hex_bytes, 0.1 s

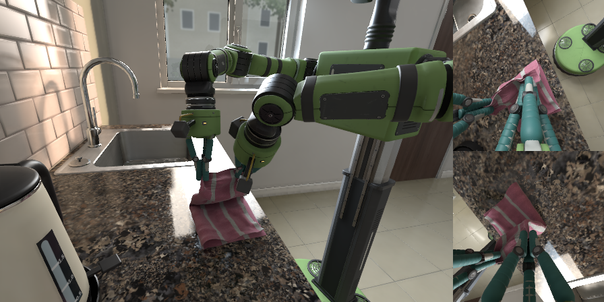R -44 230 443, 5 98 -19, -97 0 -25, 4. L 46 236 470, -14 83 54, 97 0 25, 6. Camera 1251, 1 36 93, 100 -4 0

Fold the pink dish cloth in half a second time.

8587FD8828008247DDFFF77C7FE8198237FE7D5F51
